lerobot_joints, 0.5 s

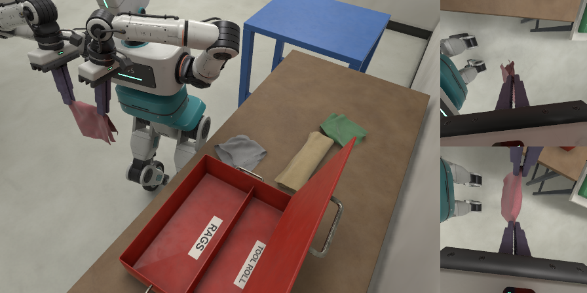R joints 128 24 -80 97 119 -104 -9, 375 -62 289, 19 5 -98, 98 -4 19, 4. L joints 149 30 -107 101 136 -83 -26, 375 65 290, 19 -18 -96, 98 -2 20, 6. Torso joints 287. Base. Camera 869 630 904, -60 -23 -76, -36 93 1
{"right_j1.pos": 128.4, "right_j2.pos": 24.1, "right_j3.pos": -79.9, "right_j4.pos": 96.7, "right_j5.pos": 119.0, "right_j6.pos": -104.2, "right_j7.pos": -8.7, "right_grip.pos": 3, "left_j1.pos": 149.3, "left_j2.pos": 29.7, "left_j3.pos": -106.8, "left_j4.pos": 100.5, "left_j5.pos": 136.3, "left_j6.pos": -82.8, "left_j7.pos": -26.3, "left_grip.pos": 5, "t1.pos": 286.6, "forward.pos": 0.0, "left.pos": 0.0, "turn_left.pos": 0.0}

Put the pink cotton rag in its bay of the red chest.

{"right_j1.pos": 128.4, "right_j2.pos": 23.9, "right_j3.pos": -80.0, "right_j4.pos": 96.4, "right_j5.pos": 118.9, "right_j6.pos": -104.2, "right_j7.pos": -8.7, "right_grip.pos": 5, "left_j1.pos": 149.2, "left_j2.pos": 29.9, "left_j3.pos": -106.8, "left_j4.pos": 100.6, "left_j5.pos": 136.2, "left_j6.pos": -82.8, "left_j7.pos": -26.5, "left_grip.pos": 4, "t1.pos": 286.5, "forward.pos": 33.9, "left.pos": 3.1, "turn_left.pos": 11.0}
